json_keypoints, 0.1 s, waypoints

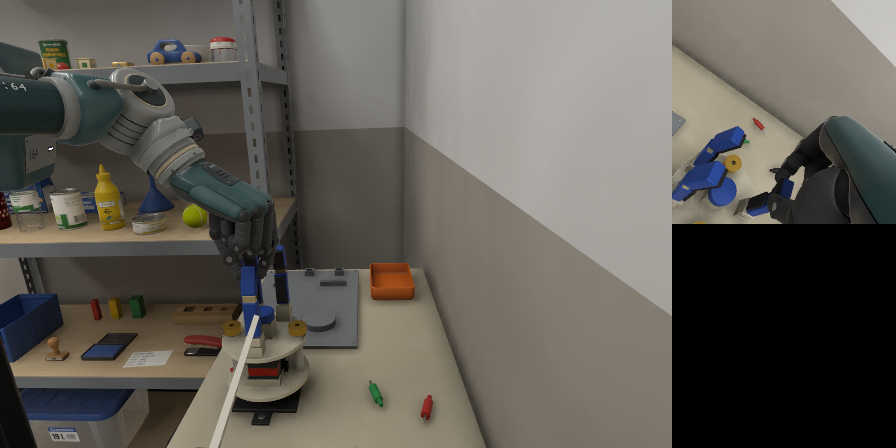R 412 -319 199, 3 -4 -100, 92 -39 4, 3, tips 13 34 124, 16 60 125, 7 45 63, -10 43 56, -22 42 51. Base. Camera 389 -793 397, 26 92 -30, 96 -29 -4
{"arm": {"points": [408.9, -314.4, 319.1, 401.8, -314.2, 198.8, 423.2, -323.4, 199.7], "thumb": [13.4, 33.9, 123.6], "index": [15.5, 59.6, 125.0], "middle": [6.5, 44.9, 63.0], "ring": [-9.9, 42.9, 56.1], "little": [-21.6, 41.6, 51.0]}, "base": [0.0, 0.0, 0.000]}

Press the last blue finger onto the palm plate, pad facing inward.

{"arm": {"points": [408.9, -315.8, 308.2, 402.1, -315.5, 187.9, 420.5, -323.3, 188.5], "thumb": [20.4, 56.9, 114.6], "index": [20.8, 35.2, 114.4], "middle": [6.5, 44.9, 62.8], "ring": [-10.0, 43.0, 55.7], "little": [-21.3, 41.1, 51.4]}, "base": [-0.2, 0.1, 0.000]}
